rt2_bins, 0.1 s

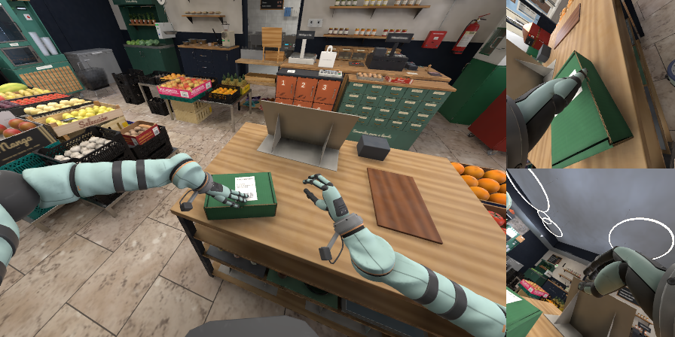R 426 -177 1066, 83 40 -38, 39 5 92, 14, tips 13 26 104, 18 53 105, 3 53 105. L 474 82 935, 10 14 -99, -21 97 12, 27, tips 47 -87 63, 23 -121 81, 3 -131 83. Base. Camera 123 -6 1418, 74 -5 -67, -6 -100 0

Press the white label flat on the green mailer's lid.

0 128 128 128 128 128 128 210 128 128 128 128 128 128 128 128 128 128 128 129 128 128 128 175 128 128 128 128 128 128 128 128 128 128 128 128
